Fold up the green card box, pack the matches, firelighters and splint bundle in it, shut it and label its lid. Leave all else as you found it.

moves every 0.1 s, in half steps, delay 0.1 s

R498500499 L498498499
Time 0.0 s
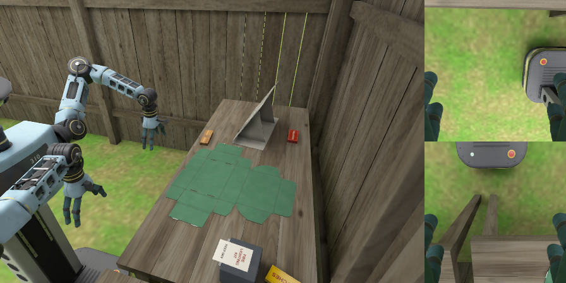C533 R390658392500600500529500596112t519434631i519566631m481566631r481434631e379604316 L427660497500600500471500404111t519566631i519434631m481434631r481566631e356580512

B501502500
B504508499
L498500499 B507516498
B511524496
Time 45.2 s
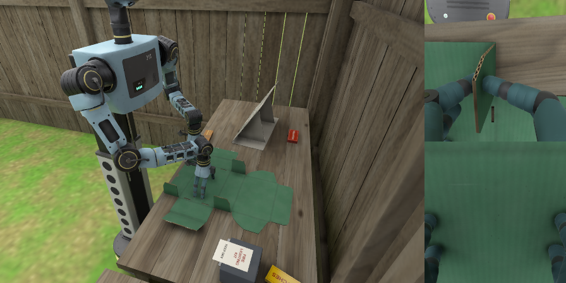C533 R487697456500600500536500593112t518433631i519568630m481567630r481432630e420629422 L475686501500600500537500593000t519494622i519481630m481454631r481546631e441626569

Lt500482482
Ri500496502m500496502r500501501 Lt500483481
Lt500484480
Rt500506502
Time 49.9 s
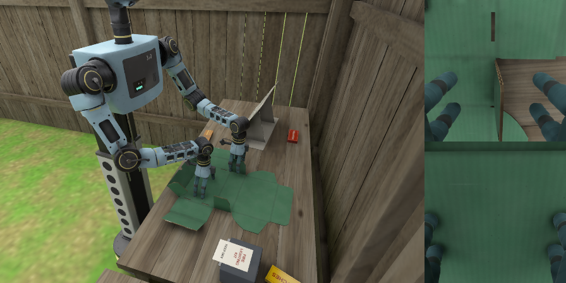C533 R488697456500600500537500593112t519434631i519566631m481566631r481433631e420629422 L527686481500600501537500593075t519545632i519454631m481454631r481546631e475625536

Rt499508502 L500500500
hold
Rm500490503
Ri500489504 L498502501
Rt500507503r500509503
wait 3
Lm500509500r500491500
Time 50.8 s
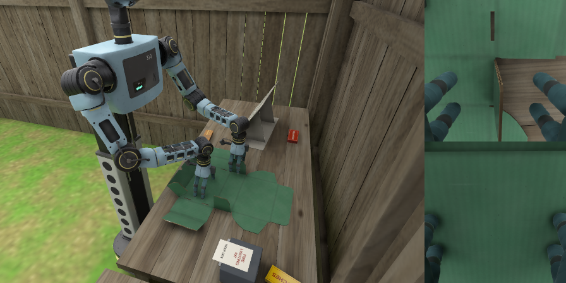C533 R488697456500600500537500593112t518435631i519566631m481566631r481433631e420629422 L527687481500600500537500593075t519546632i519454631m481454631r481546631e475626536

Rt500506502 Lm500515500r500485500
Lm500515500r500485500
Lm500515499r500485499
Lm500515498r500485498
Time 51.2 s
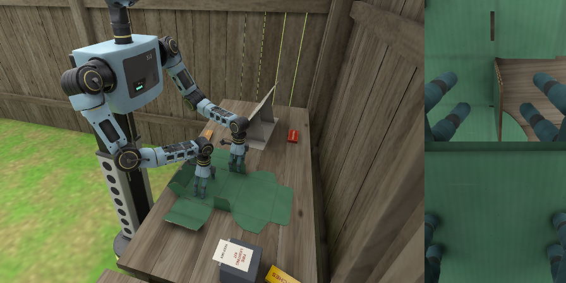C533 R488697456500600500537500593112t518435631i519566631m481566631r481433631e420629422 L527687481500600500537499593075t519546632i519454631m481466631r481534632e475626536

Lm500515497r500485497
Rr500510502 L500500500m500515497r500485497
Lm500514496r500486496
Rt501506502 Lm500514495r500486495
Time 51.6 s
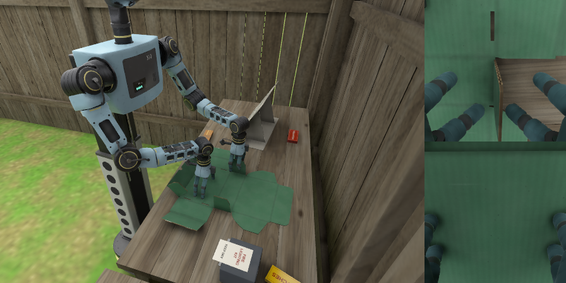C533 R488697456500600500537500593112t518434631i519566631m481566631r481434631e420629422 L527687481500600500537500593075t519546632i519454631m481483629r481517629e475626536

Rr500509503 Lm500514494r500486494
Lm500513494r500487494
Rt500506502 Lm500513493r500487493
Ri500490503r500508503
Rt500505502
Rm500491503r500507503
hold
L499498498
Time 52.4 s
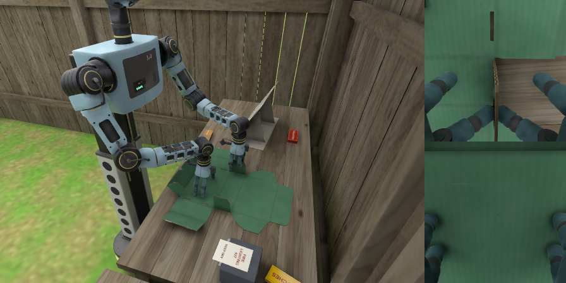C533 R488697456500600500536500593112t519434631i519566631m481566631r481435631e420629422 L527687481500600500537500593075t519546632i519454631m481493625r481507625e475626536

Rr500507503
hold
Rm500492503
Ri500491503r500507503 L499498498
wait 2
L486490504
L472482510
Ri500492503m500493503 L461476515
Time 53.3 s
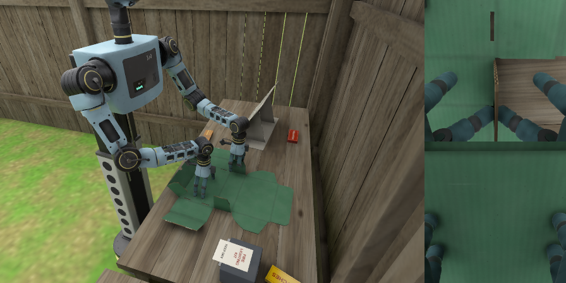C533 R488697456500600500536500593112t519434631i519565631m481565631r481434632e420629422 L527686481500600500537500593075t519546632i519454631m481493625r481507625e475626537

L454478515
L449482518
L447488518
L446494521
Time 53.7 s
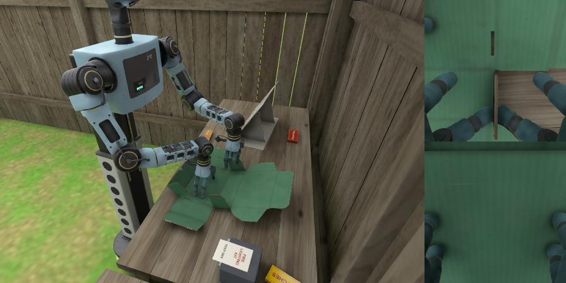C533 R488697456500600500536500593112t519434631i519566631m481566631r481434632e420629422 L522683483501600500537500593075t519546632i519454631m481493625r481507625e471628541

Rr500506502 L446500521
Ri500492503 L447506518
L447512518
L450520519
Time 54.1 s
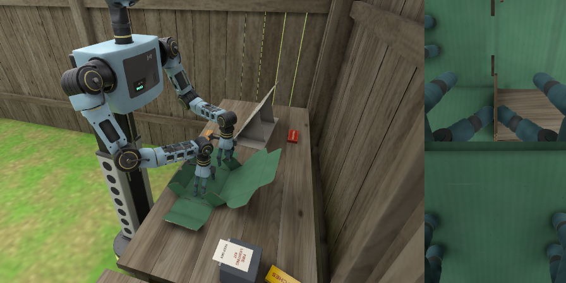C533 R488697456500600500536500593112t519434631i519566631m481566632r481434632e420629422 L513682487501600500537500593075t519546632i519454631m481493625r481507625e466629547

Rt499505502m500493502 L451526519
L455530517
L461534515
Ri500493502 L470534511
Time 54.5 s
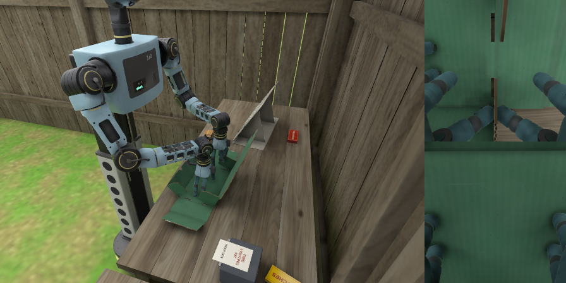C533 R488697456500600500536500593112t518434631i519566631m481566631r481434631e420629422 L506686489501600500537500593075t519546632i519454631m481493625r481507625e461630551

Rm500494502r500505501 L481530506
Rt500505502 L488522503
hold
hold
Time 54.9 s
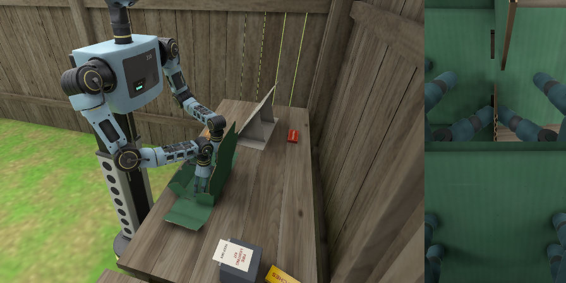C533 R488697456500600500536500593112t518434631i519566631m481566631r481435631e420629422 L502690491501600500537500593075t519546632i519454631m481493625r481507625e458630553

Rr500505502
hold
hold
R491476504
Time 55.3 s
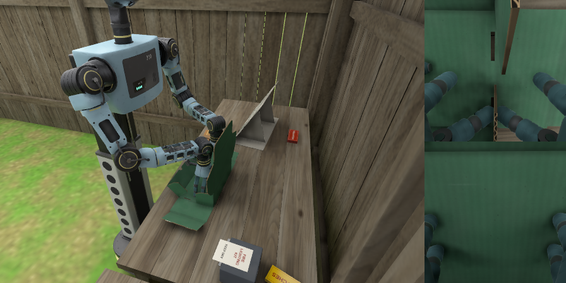C533 R488697456500600500537500593112t518434631i519566631m481566631r481435631e420629422 L502690491501600500537500593075t519546632i519454631m481493625r481507625e458630553

R487434514t501506502i500493503r500504502
R472406527
R456400540t500498499i500503499m500502499r500498499
R428424555t500495498i500506498m500505498r500496499
